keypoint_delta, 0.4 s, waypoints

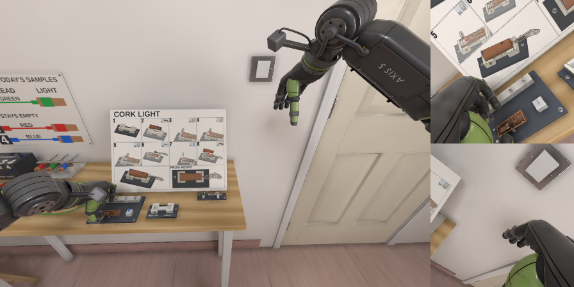R 194 166 442, 0 100 0, -2 0 100, 96, tips 15 -12 123, 21 106 124, 4 106 125, -13 107 122, -28 104 102. L -329 437 334, 0 100 4, 0 4 -100, 24, tips 16 -19 107, 16 -73 108, 6 -44 75, -10 -40 66, -21 -39 60. Base. Camera 1275, 0 52 86, 100 0 0

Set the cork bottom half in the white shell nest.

R500500500 L497529507501499505501500494t501497500i501507500m500500500l500500500 B500500500
